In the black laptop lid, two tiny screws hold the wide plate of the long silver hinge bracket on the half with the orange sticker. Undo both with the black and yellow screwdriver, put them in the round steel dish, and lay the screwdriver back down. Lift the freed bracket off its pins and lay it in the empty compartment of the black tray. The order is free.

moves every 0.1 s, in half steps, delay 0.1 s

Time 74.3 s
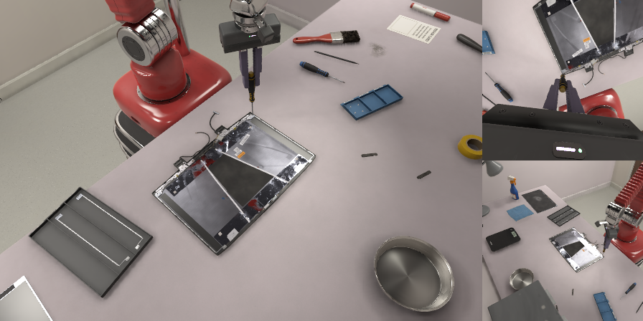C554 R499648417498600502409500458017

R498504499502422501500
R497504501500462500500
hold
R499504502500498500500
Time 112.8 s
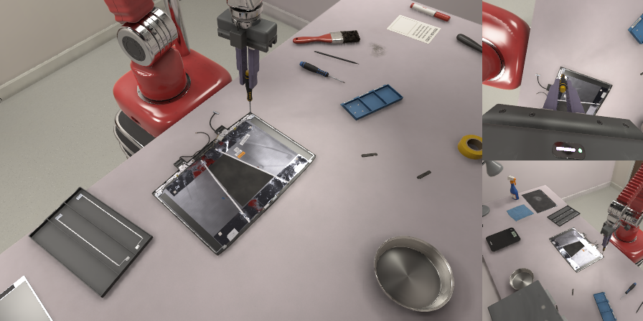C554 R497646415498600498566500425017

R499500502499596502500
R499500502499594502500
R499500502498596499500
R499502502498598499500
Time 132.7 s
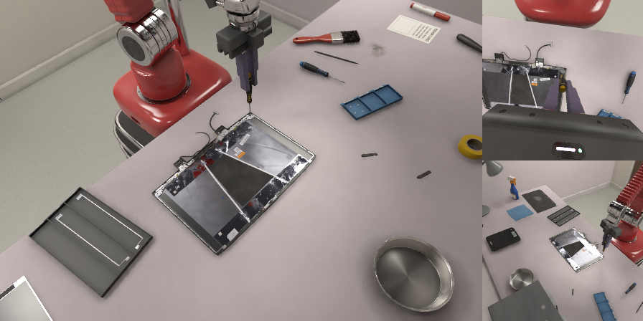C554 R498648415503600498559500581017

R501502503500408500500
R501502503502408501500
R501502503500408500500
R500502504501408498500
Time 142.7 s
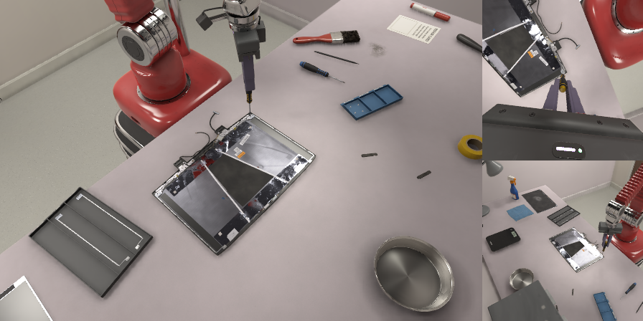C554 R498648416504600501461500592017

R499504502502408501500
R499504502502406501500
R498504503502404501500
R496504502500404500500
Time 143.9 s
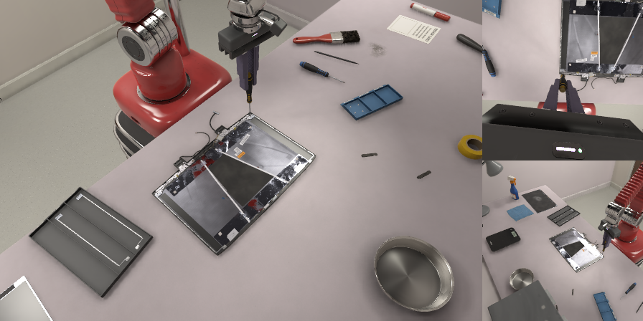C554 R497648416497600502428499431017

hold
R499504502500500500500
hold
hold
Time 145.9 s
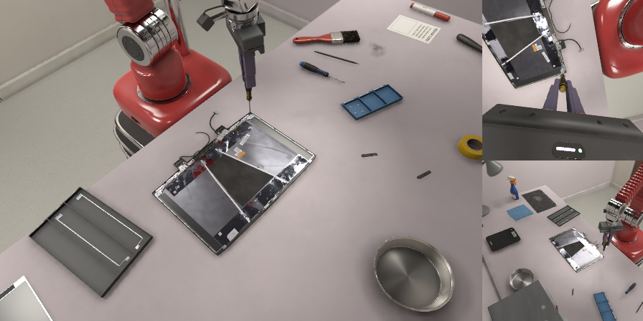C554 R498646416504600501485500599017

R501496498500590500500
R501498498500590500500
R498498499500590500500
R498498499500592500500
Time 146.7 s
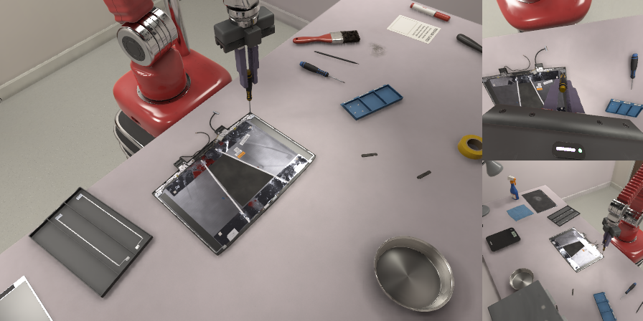C554 R498646415501600496596500527017

R498498499500592500500
R500498500500592500500
R500498500498592499500
R497496501498594499500
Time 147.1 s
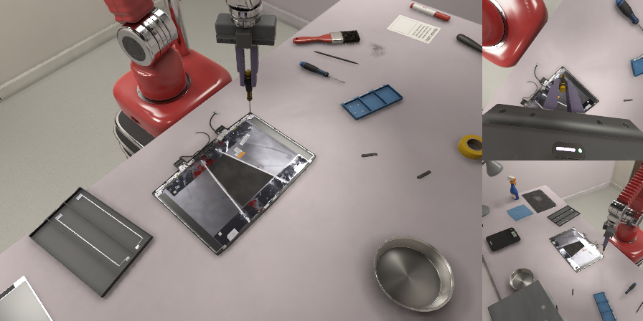C554 R498646415499600496594500467017

R497496501500594500500
R497498501500594500500
R497500501500596500500
R499500502500598500500
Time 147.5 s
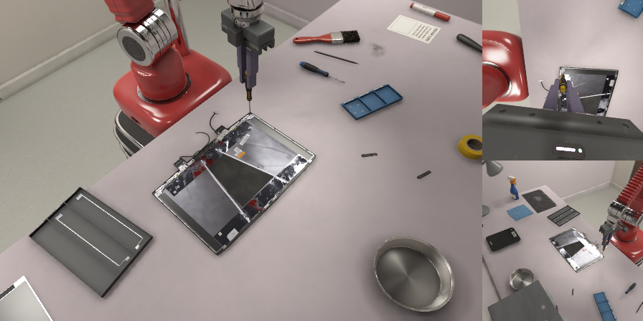C554 R497646415497600498550500413017

R499502502500598500500
R499502502498600499500
R501502503498588499500
R501504503500550500500
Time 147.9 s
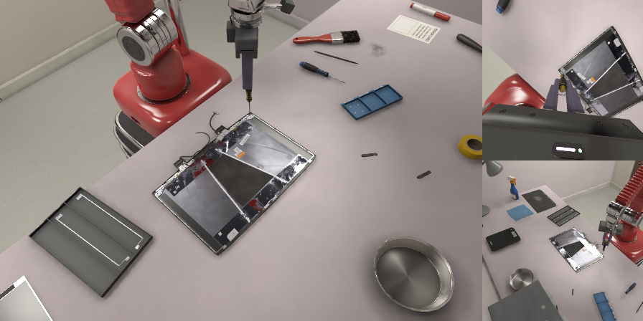C554 R497647416496600500481500402017

R499504502
R498504499
hold
R500500500
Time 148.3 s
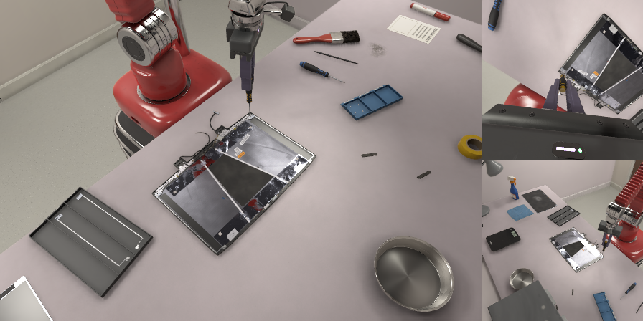C554 R497648416496600501474500403017

hold
hold
hold
hold
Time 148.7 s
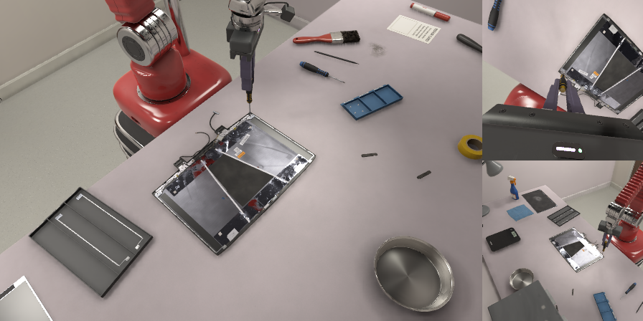C554 R497648416496600501474500403017

hold
hold
hold
hold
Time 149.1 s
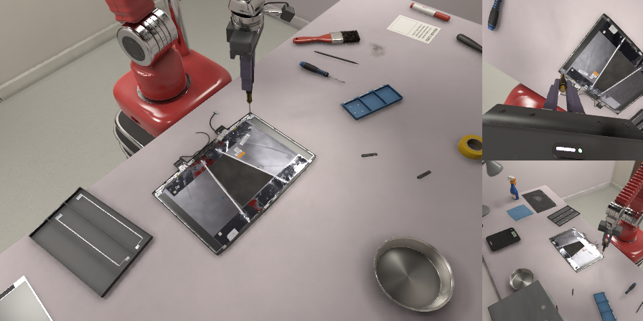C554 R497648416496600501474500403017

hold
hold
hold
hold
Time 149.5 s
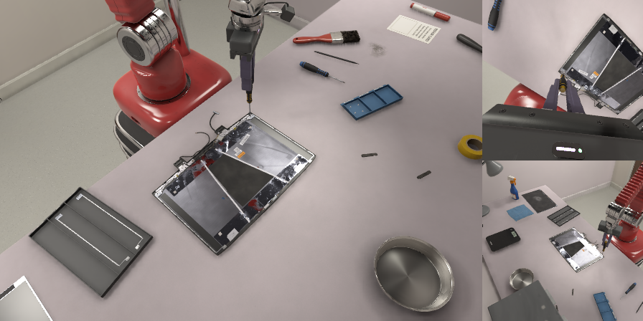C554 R497648416496600501474500403017

R498500499
R498502499500494500500
R498502499499460502500
R498502499499422502500
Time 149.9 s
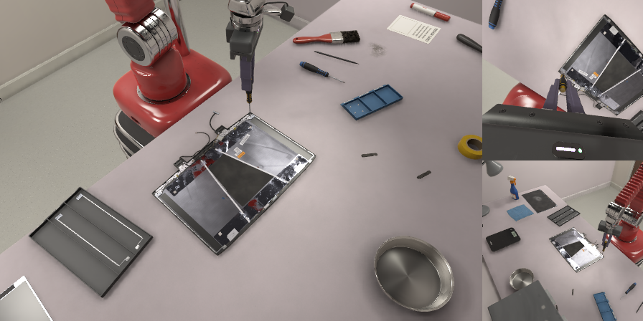C554 R497648416496600500486500401017

R499502497500404500500
R499502497500400500500
R501502498499400502500
R501502498499402502500
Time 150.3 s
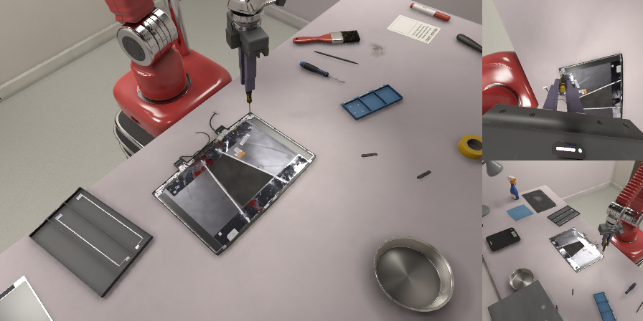C554 R497648415497600498556500417017

R501502498500404500500
R501502498500404500500
R503502499500404500500
R502502501500404500500
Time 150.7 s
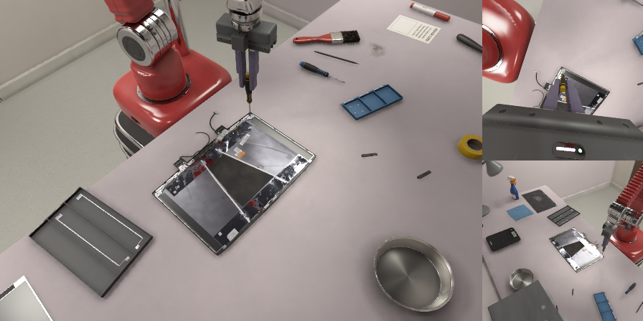C554 R498648415499600497597500474017

R502502501498406499500
R502502501500408500500
R502502501500408500500
R502502501500408500500
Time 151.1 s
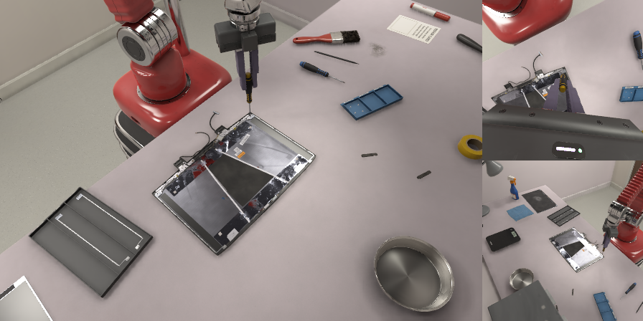C554 R498648415502600497587500549017

R503502502500408500500
R503502502500408500500
R501504503501408498500
R501504503501408498500
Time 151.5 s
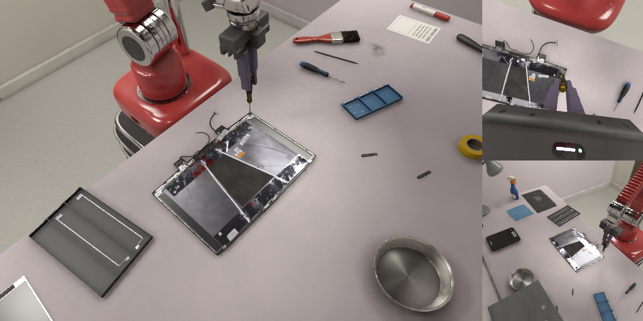C554 R498648415503600498544500590017

R501502503500408500500
R501504503500408500500
R499504502503408499500
R498504503503408499500
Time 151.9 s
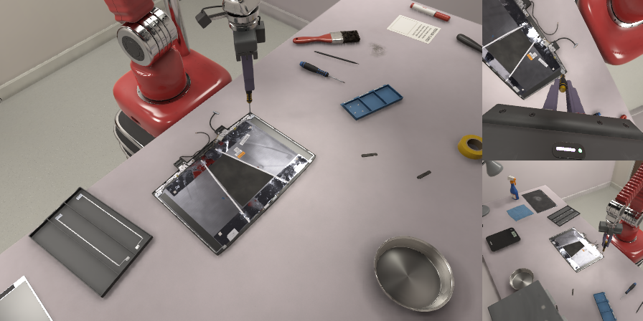C554 R498648416504600502469500595017

R498504503500408500500
R498504503500408500500
R499504502502406501500
R499504502502404501500
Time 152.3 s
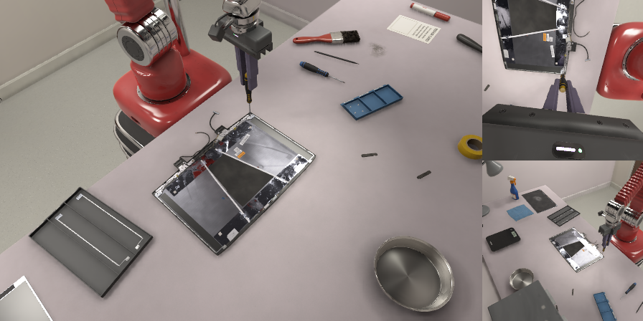C554 R498648416502600503420500560017

R496504502500404500500
R496504502500404500500
R497504501502402501500
R498504499502400501500
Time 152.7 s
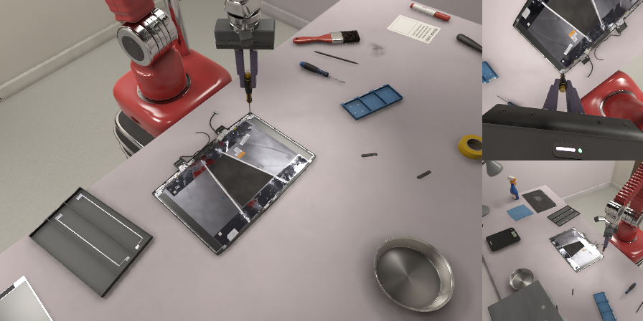C554 R498648416499600504401500484017

R497504501502400501500
R497504501500400500500
R497504501500426500500
R498504499500466500500
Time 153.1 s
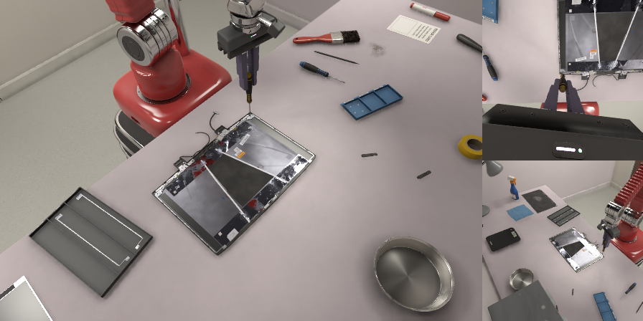C554 R497648416498600503426500432017

hold
hold
hold
R499502502
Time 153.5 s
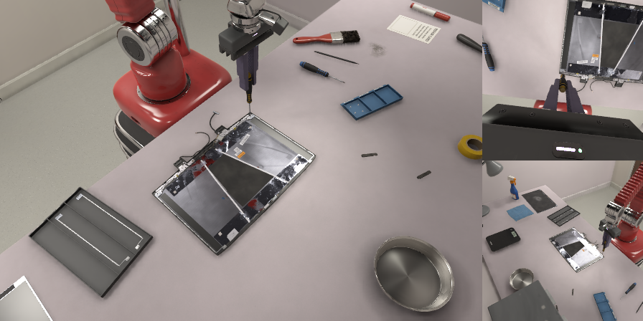C554 R497648416498600503429500430017

R499494502
R499484502499506502500
R502484501500540500500
R502490501500578500500
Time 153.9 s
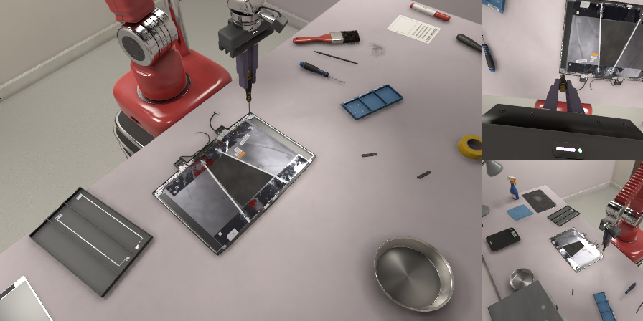C554 R497646416498600503416500446017

R502496501500596500500
R502498501500598500500
R502498501500598500500
R503498499500596500500
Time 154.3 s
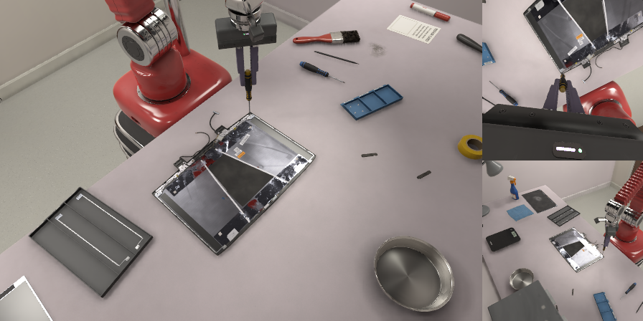C554 R498646416500600504401500517017

R503498499500594500500
R500498500500594500500
R500498500499594502500
R501498498499594502500
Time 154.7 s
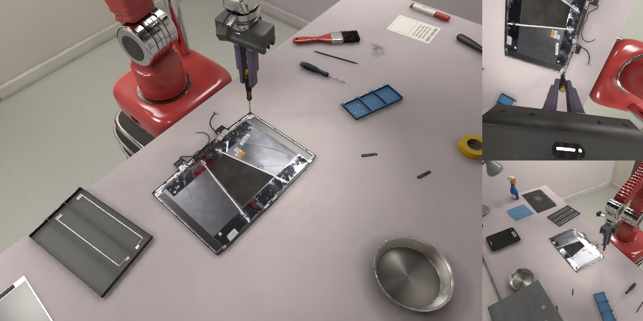C554 R498646416502600503436499577017

R501496498500592500500
R501496498498592499500
R501498498498590499500
R501498498500590500500
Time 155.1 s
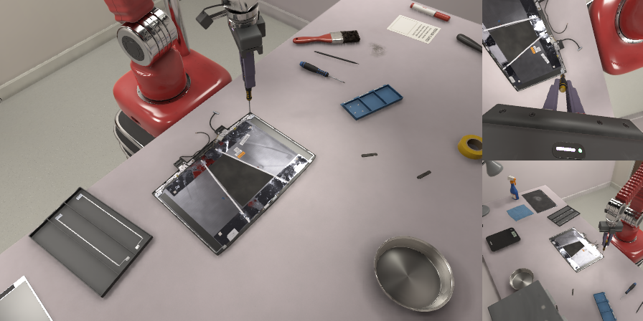C554 R498646416504600500491500600017

R500498500500592500500
R500498500500592500500
R498498499500590500500
R499498497500590500500
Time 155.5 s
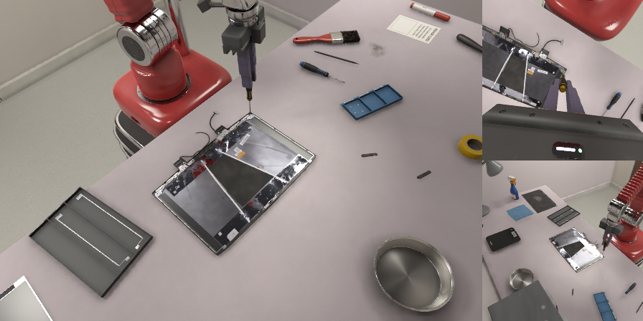C554 R498646416503600498556500583017

R499498497500590500500
R498498499500590500500
R498496499500592500500
R498496499500592500500
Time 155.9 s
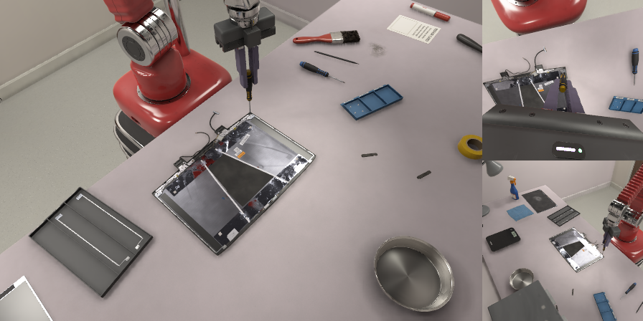C554 R498646415501600496598500520017

R498498499500590500500
R497498501498592499500
R497498501498594499500
R497498501500594500500
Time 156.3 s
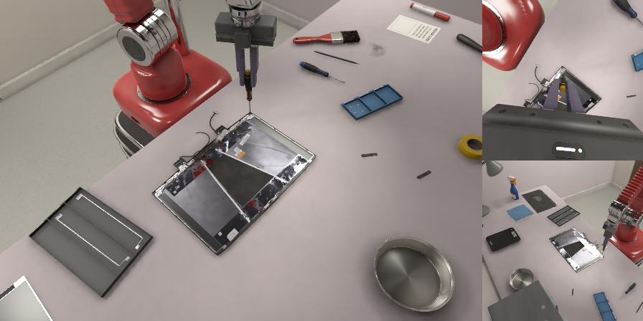C554 R497646415499600496592500460017

R499498502500594500500
R499498502500596500500
R499498502500596500500
R499500502500598500500
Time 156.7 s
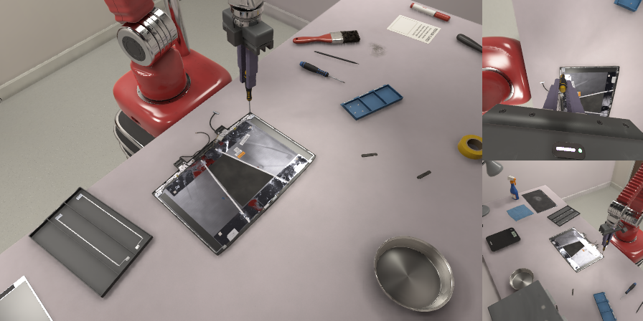C554 R497646415496600499535500406017

R499502502498600499500
R499502502498600499500
R499504502500572500500
R500504500500532500500
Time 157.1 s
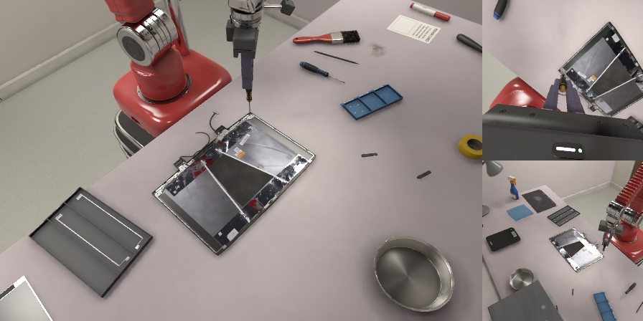C554 R497647416496600501477500403017

R500504500
R500504500
R500502500500500500500
hold
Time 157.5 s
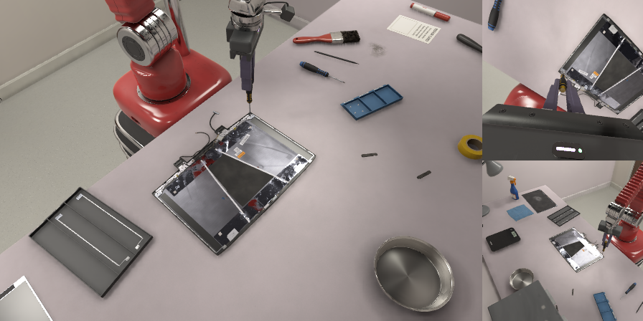C554 R497648416496600501474500403017

hold
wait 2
R497502501
R497502501500494500500
R498502499499458502500
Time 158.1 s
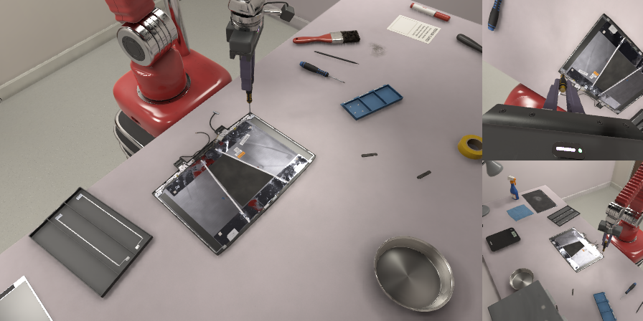C554 R497648416497600501475500403017

R498502499499420502500
R499502497500404500500
R499502497500400500500
R501502498499400502500
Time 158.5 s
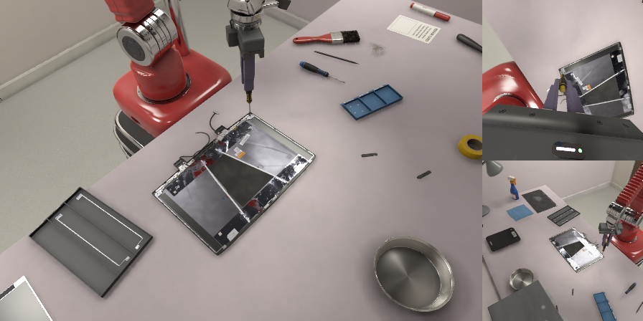C554 R497648415497600498548500412017

R501502498499402502500
R501502498500404500500
R501502498500404500500
R503502499500404500500
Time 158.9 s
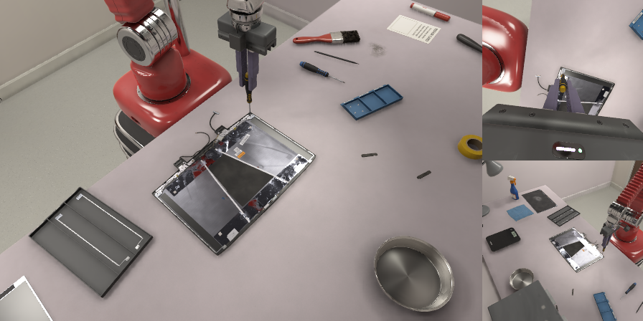C554 R497648415499600497590500457017

R502502501500404500500
R502502501498406499500
R502502501500408500500
R502504501500408500500
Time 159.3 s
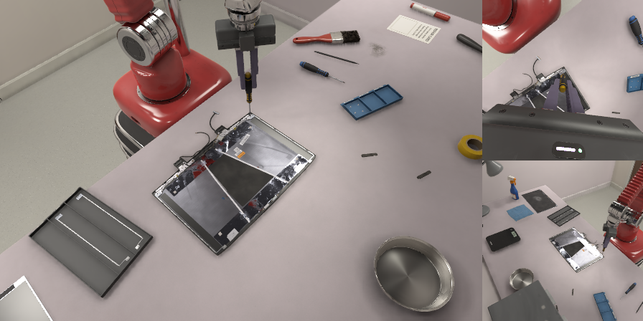C554 R498648415501600496597500525017

R502504501500408500500
R502502501500408500500
R502504501500408500500
R501502503501408498500
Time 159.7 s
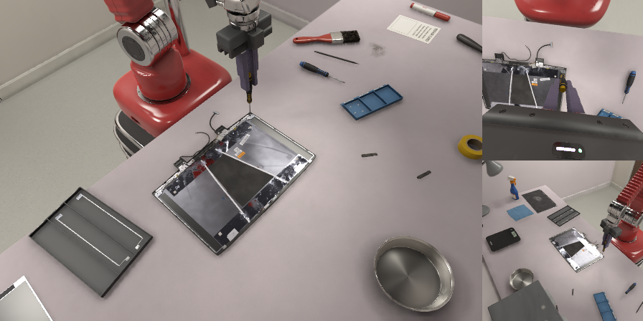C554 R498648415503600498559500581017

R501500503500408500500
R501500503500408500500
R501500503500408500500
R498500503500408500500
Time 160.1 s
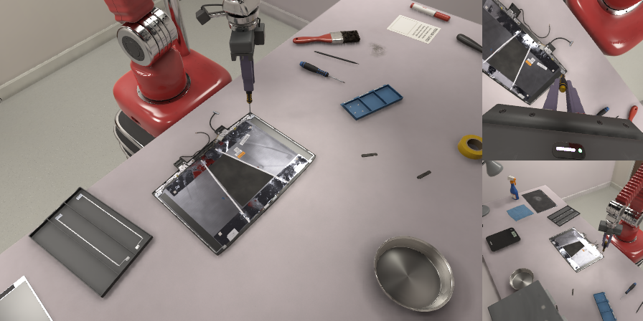C554 R498648416504600501486500599017

R498500503500408500500
R499500502502408501500
R499500502502408501500
R498500503502406501500
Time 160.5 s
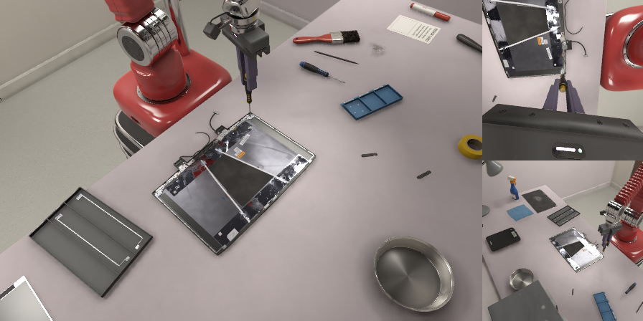C554 R498648416502600503426500567017

R496500502500404500500
R497500501502404501500
R497500501502406501500
R497500501502404501500
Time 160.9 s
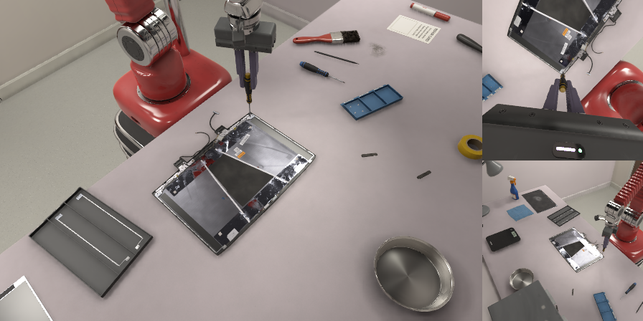C554 R498648416500600504400500502017

R497498501500402500500
R497498501502400501500
R498500499502400501500
R498500499500426500500
